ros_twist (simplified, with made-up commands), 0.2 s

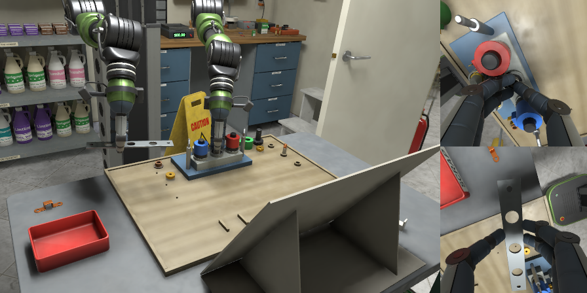R 613 -265 139, -7 -6 -100, -96 27 6, 22, tips 0 -20 144, 12 19 146, -12 19 147. L 613 -1 80, 0 0 -100, 85 -53 0, 0, tips 0 8 145, 12 -6 147, -12 -6 146. Base. Camera 1354 -480 523, -74 49 -45, 52 85 7

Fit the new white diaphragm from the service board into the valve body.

right_twist: {linear: {x: 0.000, y: 0.000, z: 0.000}, angular: {x: 0.00, y: 0.00, z: 0.00}}
right_gripper: {position: 0.007}
right_thumb: {thumb_x: 0.000, thumb_y: 0.000, thumb_z: 0.000}
right_index: {index_x: 0.000, index_y: 0.000, index_z: 0.000}
right_middle: {middle_x: 0.000, middle_y: 0.000, middle_z: 0.000}
left_twist: {linear: {x: 0.001, y: -0.001, z: -0.010}, angular: {x: 0.00, y: 0.00, z: 0.00}}
left_gripper: {position: 0.000}
left_thumb: {thumb_x: 0.000, thumb_y: 0.000, thumb_z: 0.000}
left_index: {index_x: 0.000, index_y: 0.000, index_z: 0.000}
left_middle: {middle_x: 0.000, middle_y: 0.000, middle_z: 0.000}
cmd_vel: {linear: {x: 0.000, y: 0.000}, angular: {z: 0.00}}
